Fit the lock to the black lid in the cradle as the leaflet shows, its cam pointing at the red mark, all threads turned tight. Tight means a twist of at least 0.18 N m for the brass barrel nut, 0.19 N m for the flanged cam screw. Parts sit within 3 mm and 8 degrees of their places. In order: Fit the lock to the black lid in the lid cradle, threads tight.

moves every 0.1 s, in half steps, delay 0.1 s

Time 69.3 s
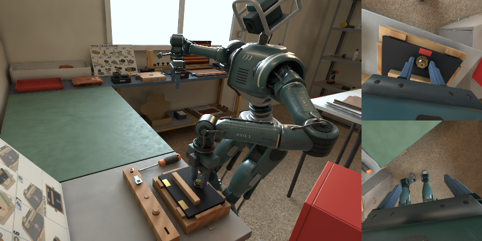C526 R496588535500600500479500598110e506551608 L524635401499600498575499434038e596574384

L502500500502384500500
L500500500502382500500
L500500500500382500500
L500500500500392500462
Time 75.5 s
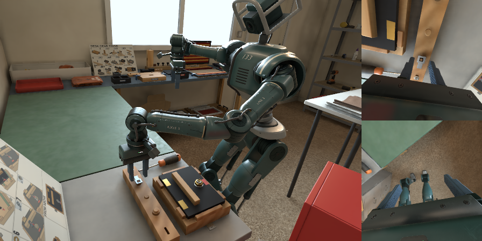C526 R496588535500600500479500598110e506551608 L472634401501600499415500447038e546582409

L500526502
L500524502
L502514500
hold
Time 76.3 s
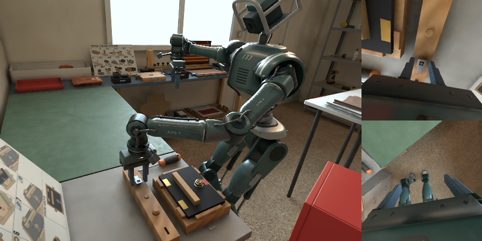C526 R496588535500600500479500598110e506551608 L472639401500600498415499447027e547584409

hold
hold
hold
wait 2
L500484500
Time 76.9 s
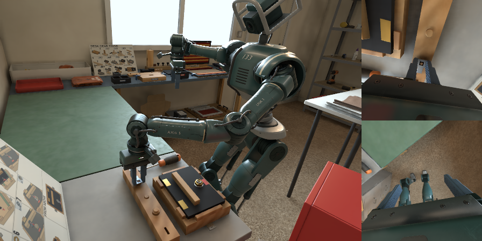C526 R496588535500600500479500598110e506551608 L472639401500600498415499447021e547584409

L500466500
L506450500500506500500
L514446498500514498500
L532464499500528498500
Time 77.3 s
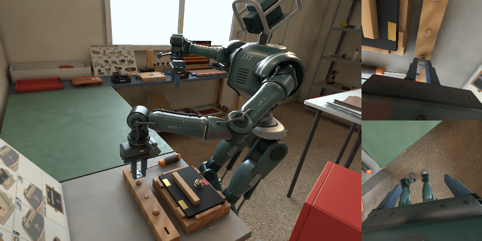C526 R496588535500600500479500598110e506551608 L473630401500600498413499451021e548581406

L550484500500544500500
L568498498500560500500
L582500499500574498500e576498446
L588500499502580498500e582488447
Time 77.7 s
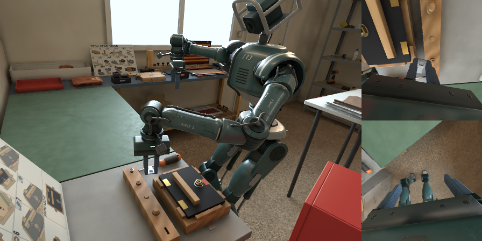C526 R496588535500600500479500598110e506551608 L487628401500600498400499492021e561581397

L592500499502582498500
L592500499502584498500
L592502499500584500500
L588500499500580500500
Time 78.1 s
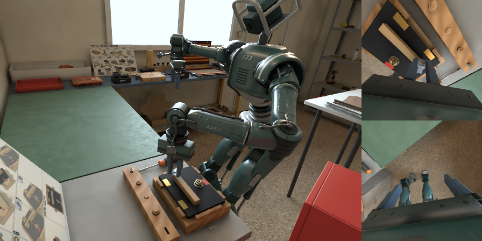C526 R496588535500600500479500598110e506551608 L507628402500600498415501552021e580577387

L582500499502574498500
L566502498502562498500
L550506500500546500500
L530516501500528500500
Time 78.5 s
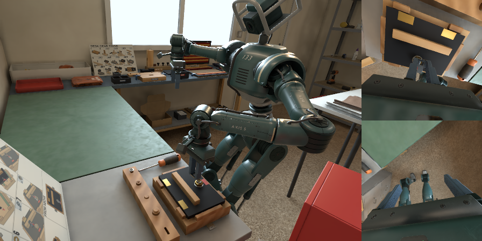C526 R496588535500600500479500598110e506551608 L522628402500600498448501585021e594569383

L514522500500514500500
L504518498
hold
L500500500
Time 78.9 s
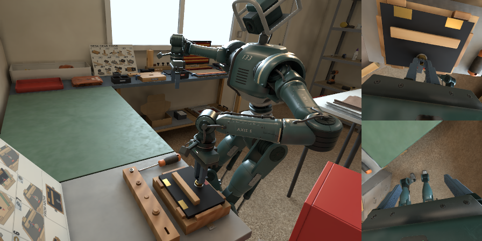C526 R496588535500600500479500598110e506551608 L524631402500600498453501588021e596569383

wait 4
L500502500
L500502500502500498500
L500506500
L498508500
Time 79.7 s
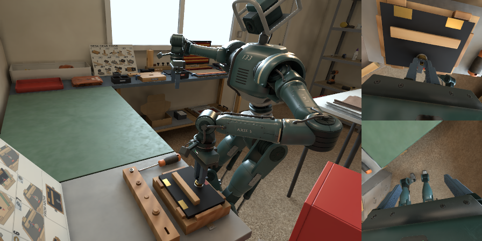C526 R496588535500600500479500598110e506551608 L524632402500600499453501588021e596569383

L500508500
L500506500
L500508500
hold
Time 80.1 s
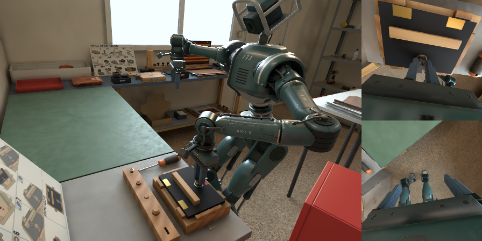C526 R496588535500600500479500598110e506551608 L524633402501600499453501588021e595570383

hold
L500502500500494500500
L500502500500490500500
hold
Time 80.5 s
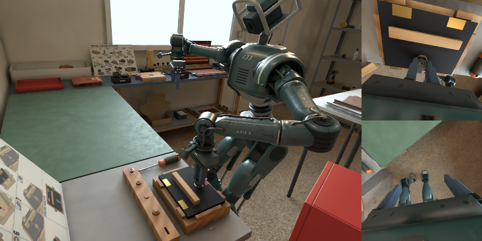C526 R496588535500600500479500598110e506551608 L524633402501600499451501587021e596570383

hold
L500502500500498500517
hold
L500500500500500500500
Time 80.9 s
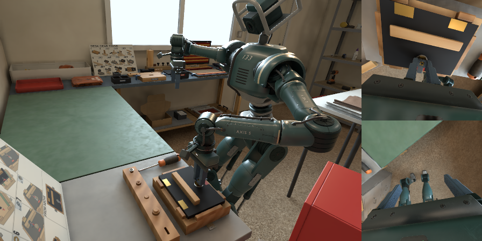C526 R496588535500600500479500598110e506551608 L524633402501600499449501586030e596570383

hold
L498496500
L498482500
L494468502500496500486
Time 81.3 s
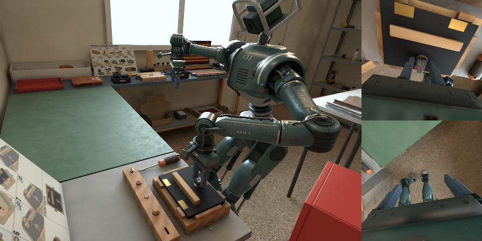C526 R496588535500600500479500598110e506551608 L524633402501600499449501586038e595569383

L482468505500482500500
L464476509500468500500
L442488514500448500500
L421496520498432500500
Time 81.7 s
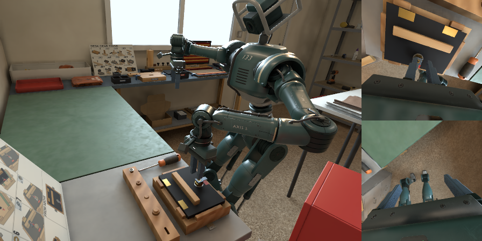C526 R496588535500600500479500598110e506551608 L518627403500600499435501576024e588573385

L407500525498420500500
L401500527500414500500
L399500527500410500500
L399500527498410500500
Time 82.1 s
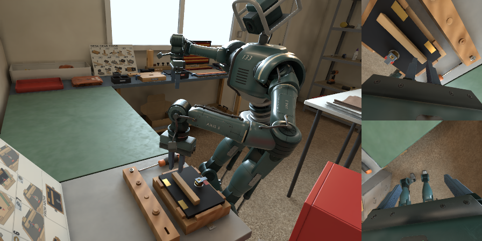C526 R496588535500600500479500598110e506551608 L498627408501600499403501524024e567582394

L397500527498410500500
L399500527498410502500
L405500525498416502500
L415502521498426502500
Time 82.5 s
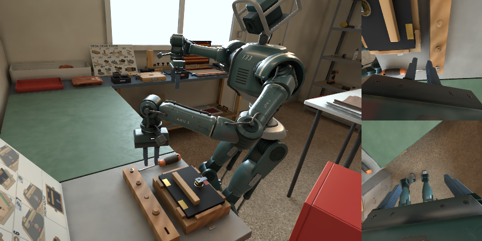C526 R496588535500600500479500598110e506551608 L476627413501600499409500459024e547582408

L436510514498442502500
L454520509498458502500
L474532503500478502500
L490536502500492502500
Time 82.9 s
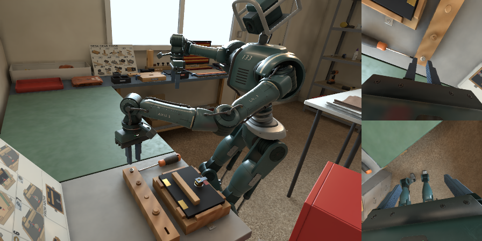C526 R496588535500600500479500598110e506551608 L463629416501600498431499427024e537580419

L498524500
L500510500
hold
hold
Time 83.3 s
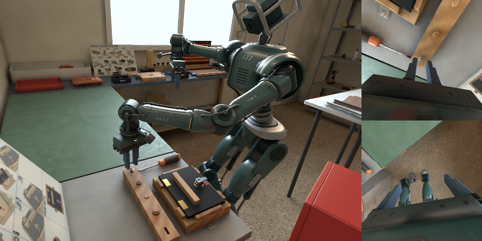C526 R496588535500600500479500598110e506551608 L463634416500600498433499426024e537582419

hold
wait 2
L500508500
L500514500
L500518500
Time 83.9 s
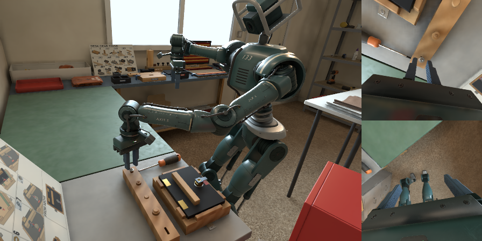C526 R496588535500600500479500598110e506551608 L463635416500600498432499426024e538582419

L500516500
L500510500
hold
hold
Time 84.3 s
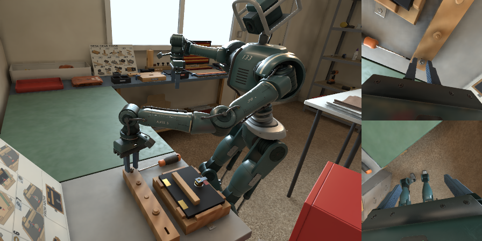C526 R496588535500600500479500598110e506551608 L463638416500600498432499426024e538583420

L500500498500500500476
hold
L500500500
hold
hold
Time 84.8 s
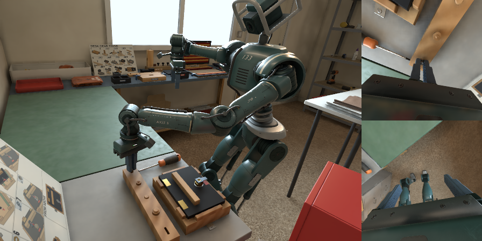C526 R496588535500600500479500598110e506551608 L463638416500600498432499426008e538583420

hold
hold
hold
L500482500
L500460500
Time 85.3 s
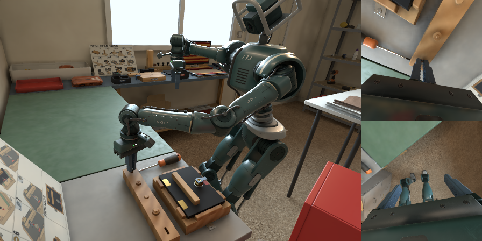C526 R496588535500600500479500598110e506551608 L463637416500600498432499426008e538582420

L504444498500494500500e503478482
L510442498500484500500
L524462493500464500500
L536484491500444500500
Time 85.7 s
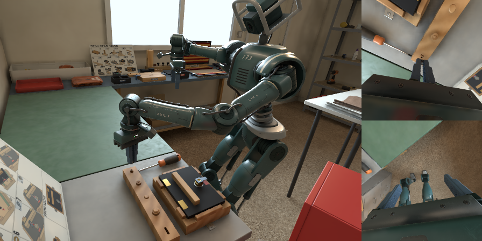C526 R496588535500600500479500598110e506551608 L464626416500600498439498421008e540580415

L546498487500426500500
L552500486500416500500
L559500484500410500500
L561500484502408500500
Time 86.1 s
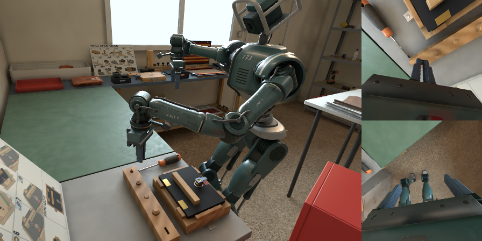C526 R496588535500600500479500598110e506551608 L475625413500600498491498400008e549587408

L559502484502408500500e551514466
L557502484500408500500e553492454
L558500486500408500500e553488456
L558500486502406500500e555492462
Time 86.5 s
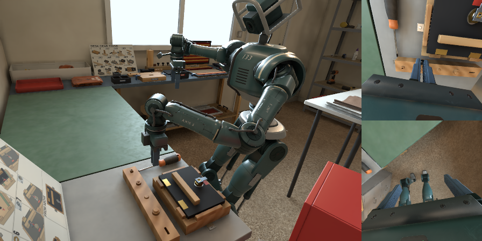C526 R496588535500600500479500598110e506551608 L488625410500600497557498418008e561587400

L556500486502406500500e555492466
L556500486502408500500e555490468
L558500486500408500500e555492472
L559500484500408500500e557496478
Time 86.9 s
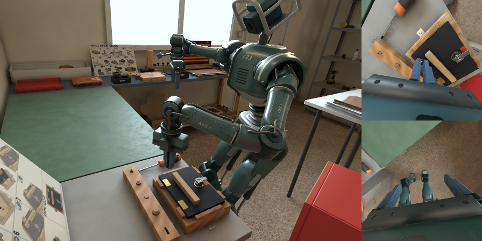C526 R496588535500600500479500598110e506551608 L500625407500600498596500473008e574586393

L559502484502408500500e557496482
L559502484502408500500
L556500486500408500500
L554500486500410498500
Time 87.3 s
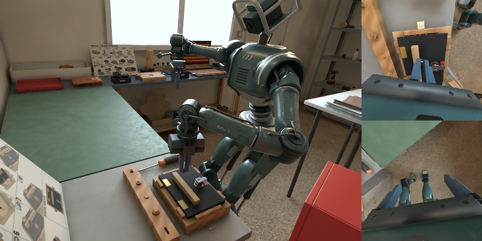C526 R496588535500600500479500598110e506551608 L513625404499600498592501540008e587584389

L548500488500422498500
L540502489500438500500
L526512493500460500500
L514520496500478500500
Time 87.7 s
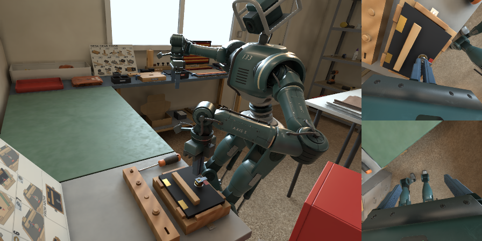C526 R496588535500600500479500598110e506551608 L523625402500600498559502581008e596581387

L504516500
hold
hold
hold
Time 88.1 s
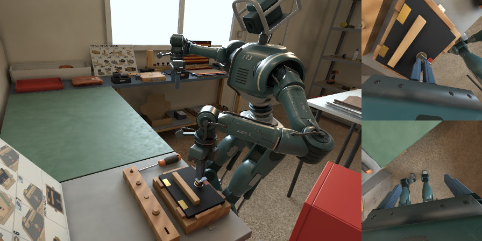C526 R496588535500600500479500598110e506551608 L524628402500600498554502584007e597581387

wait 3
L498502500500492500500
L498504500500486500500
L498506500500488500500
L500508500
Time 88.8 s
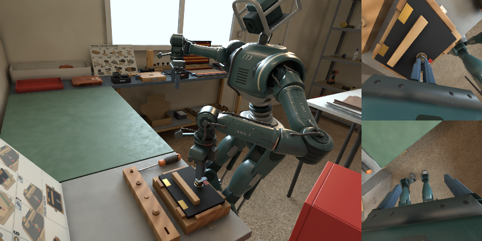C526 R496588535500600500479500598110e506551608 L524629402500600498549502587007e596582387

L500510500
L500510500
L500506500
hold
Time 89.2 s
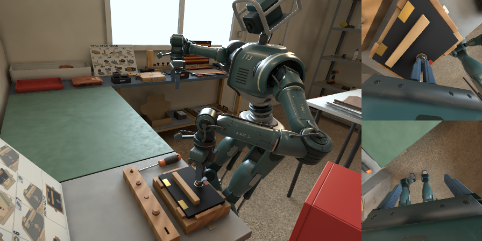C526 R496588535500600500479500598110e506551608 L524630402500600498548502588008e597583387

hold
L500502500500550500500
L500502500500600500500
L500502500500620500500
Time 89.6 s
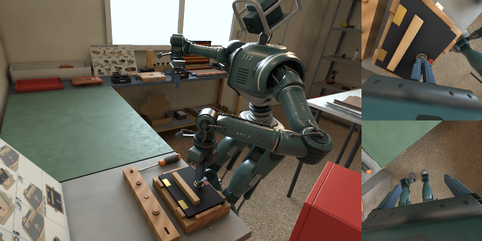C526 R496588535500600500479500598110e506551608 L524630402500600498576501565007e597581387

L498502500500620498500
L498502498500620498500
L498502498500620500500
L498502498500620500500
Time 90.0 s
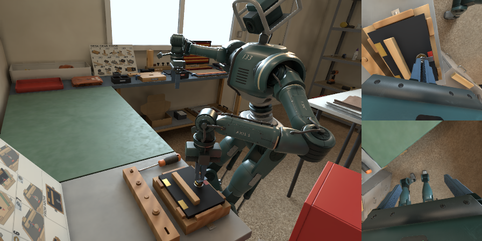C526 R496588535500600500479500598110e506551608 L524630402500600498598499481007e596579386

L498502498500620500500
L498502500500620500500
L498502500500620500500
L498502500500620500500
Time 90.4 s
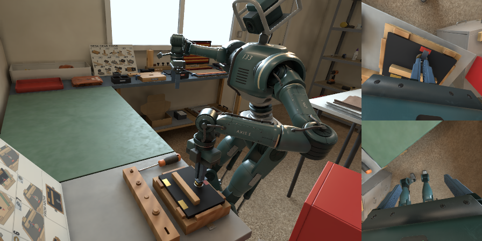C526 R496588535500600500479500598110e506551608 L524630402500600498547498412007e596576385

L498502500500620500500
L498502500500620500500
L498502500500620498500
L498502500500622498500
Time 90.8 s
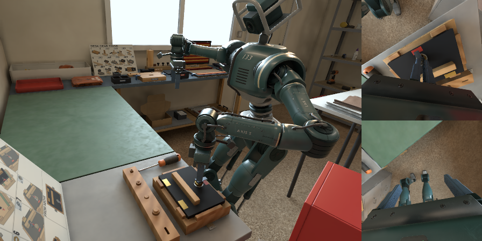C526 R496588535500600500479500598110e506551608 L524630402500600498460498408007e596575385

L496502500500620500500
L498502500502620500500
L498502500502620500500
L498502502500620500500
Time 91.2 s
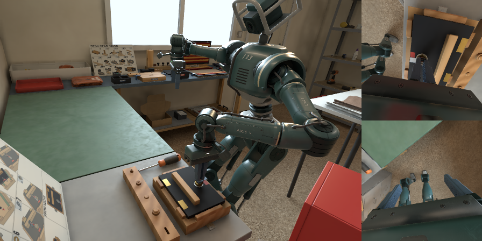C526 R496588535500600500479500598110e506551608 L524630402500600498403500474007e596573384

L498502502500620500500
L498502502500620500500
L498502502500620500500
L498502500500620498500
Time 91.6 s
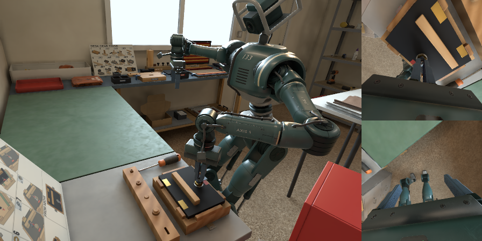C526 R496588535500600500479500598110e506551608 L524630402500600498419501559007e596572384

L498502500500620498500
L498502500502622500500
L498502500502612500500
L498502500500570500500
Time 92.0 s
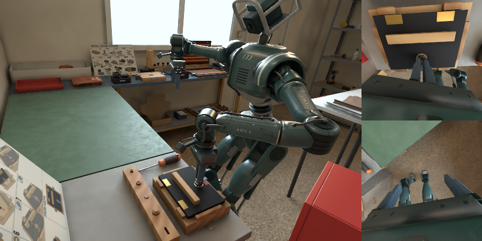C526 R496588535500600500479500598110e506551608 L524631402500600498494502600007e596572384

L498502500500526500500
hold
hold
L498502500500498500513
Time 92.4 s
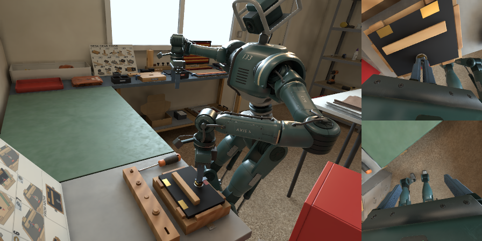C526 R496588535500600500479500598110e506551608 L524631402501600498505502600007e596572384

hold
L500502500
hold
L500500500500492500500
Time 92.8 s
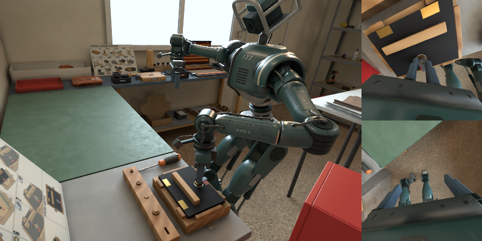C526 R496588535500600500479500598110e506551608 L524631402501600498505502600020e596572384

L500500500500450500500
L500500500500406502500
L500500500498384502500
L500498500498380500500
